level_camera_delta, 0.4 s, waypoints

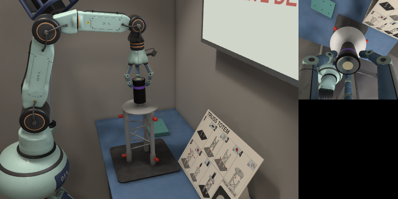R -63 442 1207, -1 100 0, 12 0 -99, 63, tips 0 -40 146, 34 20 146, -35 20 147. Base. Camera 858, -2 40 92, 100 4 0

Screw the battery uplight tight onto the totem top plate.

R500500500501390501501t500501500i500500500m500500500 B500500500
